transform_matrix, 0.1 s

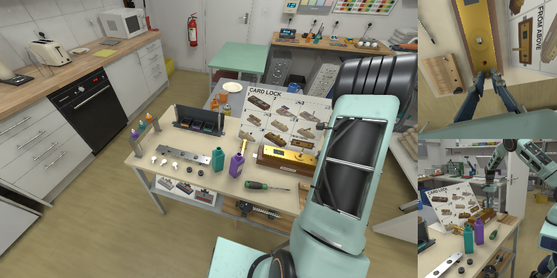R 556 -204 92, 0 0 -100, 100 7 0, 19. Base. Camera -5 159 681, 65 20 -73, 30 -95 0
matrix: -0.068 0.998 0.001 0.556 0.998 0.068 0.000 -0.204 -0.001 0.001 -1.000 0.092; gripper: 0.019
base: 0.000 0.000 0.000

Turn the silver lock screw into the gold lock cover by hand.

matrix: -0.552 0.834 0.002 0.556 0.834 0.552 0.000 -0.205 -0.001 0.002 -1.000 0.090
